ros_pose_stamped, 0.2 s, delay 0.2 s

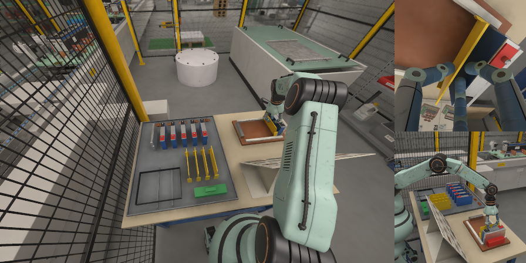R 567 -355 102, -1 -26 -97, -2 -96 26, 18, tips 0 -18 146, 14 8 146, -15 9 147. Base. Camera 44 200 705, 63 -9 -77, -14 -99 0
pose: {position: {x: 0.5666, y: -0.3551, z: 0.1021}, orientation: {x: 0.991, y: -0.013, z: -0.005, w: 0.132}}
gripper: {position: 0.0183}
thumb: {thumb_x: 0.0000, thumb_y: -0.0178, thumb_z: 0.1464}
index: {index_x: 0.0144, index_y: 0.0082, index_z: 0.1463}
middle: {middle_x: -0.0147, middle_y: 0.0087, middle_z: 0.1467}
base: {forward: 0.0000, left: 0.0000, turn_left: 0.000}

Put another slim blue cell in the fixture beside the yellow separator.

pose: {position: {x: 0.5665, y: -0.3561, z: 0.1124}, orientation: {x: 0.976, y: -0.013, z: -0.005, w: 0.218}}
gripper: {position: 0.0189}
thumb: {thumb_x: 0.0000, thumb_y: -0.0176, thumb_z: 0.1464}
index: {index_x: 0.0152, index_y: 0.0088, index_z: 0.1462}
middle: {middle_x: -0.0150, middle_y: 0.0088, middle_z: 0.1468}
base: {forward: -0.0001, left: 0.0000, turn_left: 0.000}
